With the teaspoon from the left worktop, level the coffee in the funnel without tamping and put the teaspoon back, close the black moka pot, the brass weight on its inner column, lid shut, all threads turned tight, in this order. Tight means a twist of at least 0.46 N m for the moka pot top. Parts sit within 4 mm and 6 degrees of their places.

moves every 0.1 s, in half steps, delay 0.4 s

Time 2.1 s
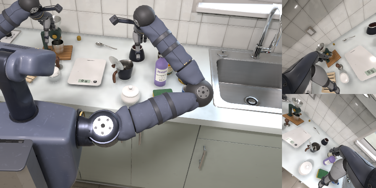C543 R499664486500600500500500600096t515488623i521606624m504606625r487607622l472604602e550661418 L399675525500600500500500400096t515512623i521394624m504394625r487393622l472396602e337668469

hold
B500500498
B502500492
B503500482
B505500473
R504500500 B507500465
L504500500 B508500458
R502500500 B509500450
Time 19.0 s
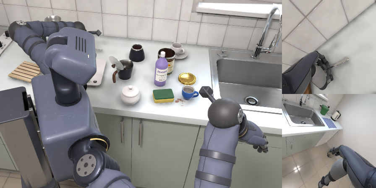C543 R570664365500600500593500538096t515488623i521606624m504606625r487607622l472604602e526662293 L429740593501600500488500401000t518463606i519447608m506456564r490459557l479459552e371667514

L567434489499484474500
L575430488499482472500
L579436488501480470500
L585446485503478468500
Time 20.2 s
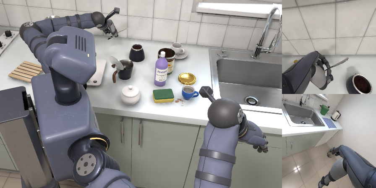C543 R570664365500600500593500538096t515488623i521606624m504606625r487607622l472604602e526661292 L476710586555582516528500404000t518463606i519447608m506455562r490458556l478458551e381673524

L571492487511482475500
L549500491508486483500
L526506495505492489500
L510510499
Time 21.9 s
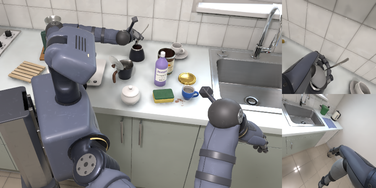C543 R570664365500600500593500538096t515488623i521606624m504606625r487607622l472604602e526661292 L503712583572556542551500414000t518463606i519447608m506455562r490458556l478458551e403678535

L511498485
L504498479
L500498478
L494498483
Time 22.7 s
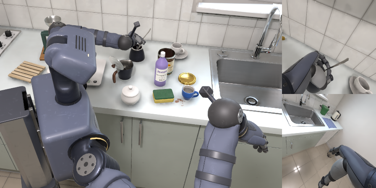C543 R570664365500600500593500538096t515488623i521606624m504606625r487607622l472604602e526661292 L506714577572556542551500414000t518463606i519447608m506455562r490458556l478458551e406679536

L501496532
L511498525
L519504512
L516504502
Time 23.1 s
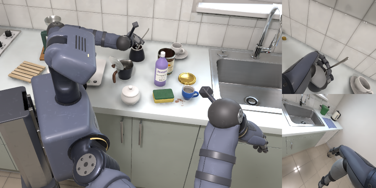C543 R570664365500600500593500538096t515488623i521606624m504606625r487607622l472604602e526661292 L505714578572556542551500414000t519463607i519447608m506455562r490457556l478458551e404679536

L510502497
L503500494
L503500492
L505498487
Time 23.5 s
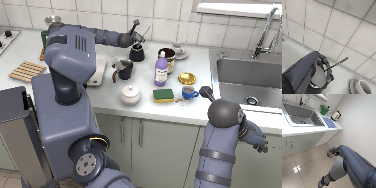C543 R570664365500600500593500538096t515488623i521606624m504606625r487607622l472604602e526661292 L508714583572556542550500414000t519463607i519447608m506455562r490457556l478458551e407679537

L505498485
L500498484
L497498486
L485492493
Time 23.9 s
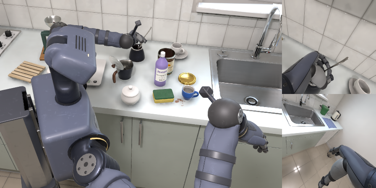C543 R570664365500600500593500538096t515488623i521606624m504606625r487607622l472604602e526661292 L508714581572556542551500414000t519463607i519447608m506455562r490457556l478458551e408680537

L476488500
L472490501
L474496499
L476500500
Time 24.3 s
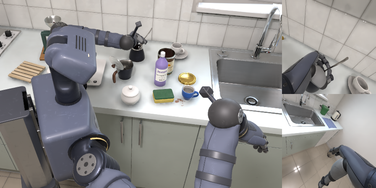C543 R570664365500600500593500538096t515488623i521606624m504606625r487607622l472604602e526661292 L508714578572556542551500414000t519463607i519447608m506455562r490457556l478458551e407679536

L480504504
L488506505
L496508504
L503508506
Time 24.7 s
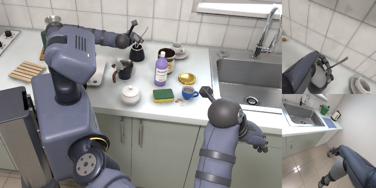C543 R570664365500600500593500538096t515488623i521606624m504606625r487607622l472604602e526661292 L502712578572556542551500414000t519463607i519447608m506455562r490457556l478458551e401678535

L509506505
L517502506
L525500507
L529498505
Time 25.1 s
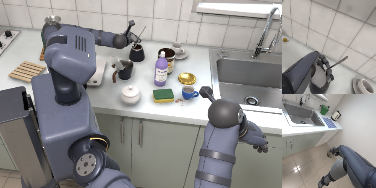C543 R570664365500600500593500538096t515488623i521606624m504606625r487607622l472604602e526661292 L501713579572556542550500414000t520463607i519447608m506455562r490457556l478458551e400677534

L528498501
L522498496
L515496490
L509496485
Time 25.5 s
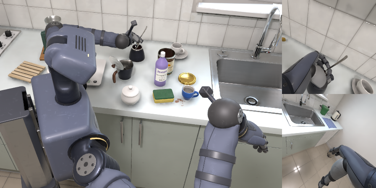C543 R570664365500600500593500538096t515488623i521606624m504606625r487607622l472604602e526661292 L505714581572556542550500414000t519463607i519447608m506455562r490457556l478458551e405679536

L500496484
L493500489
L489502493
L487502493
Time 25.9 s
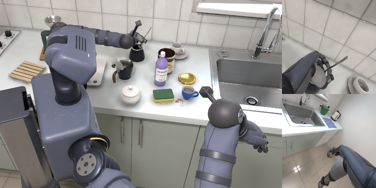C543 R570664365500600500593500538096t515488623i521606624m504606625r487607622l472604602e526661292 L509713580572556542551500414000t519463607i519447608m506455562r490457556l478458551e408680537

L483502496
L478502498t500495497
L472502503
L473498515
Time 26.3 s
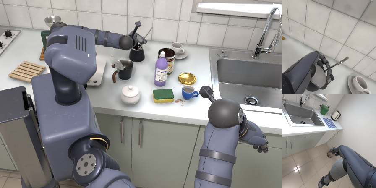C543 R570664365500600500593500538096t515488623i521606624m504606625r487607622l472604602e526661292 L508713577572556542551500414000t519463607i519447608m506455562r490457556l478458551e407679536

L481496526
L495496527
L508500521
L516500514
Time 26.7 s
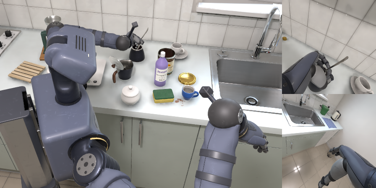C543 R570664365500600500593500538096t515488623i521606624m504606625r487607622l472604602e526661292 L503714577572556542551500414000t519463606i519447608m506455562r490457556l478458551e402678535

L517500510
L521500506
L522500502
L522500496
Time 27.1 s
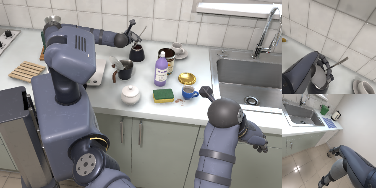C543 R570664365500600500593500538096t515488623i521606624m504606625r487607622l472604602e526661292 L502713583572556542550500414000t519463606i519447608m506455562r490457556l478458551e402678535

L517500490
hold
L502500496
hold
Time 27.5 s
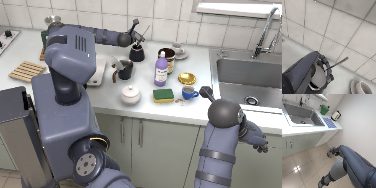C543 R570664365500600500593500538096t515488623i521606624m504606625r487607622l472604602e526661292 L507714584572556542551500414000t519463606i519447608m506455562r490457556l478458551e407679536

hold
hold
hold
hold
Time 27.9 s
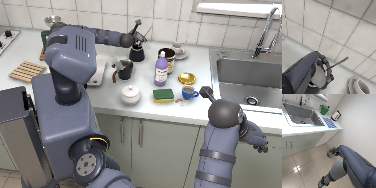C543 R570664365500600500593500538096t515488623i521606624m504606625r487607622l472604602e526661292 L508714582572556542551500414000t519463606i519447608m506455562r490457556l478458551e408680537

hold
hold
hold
hold
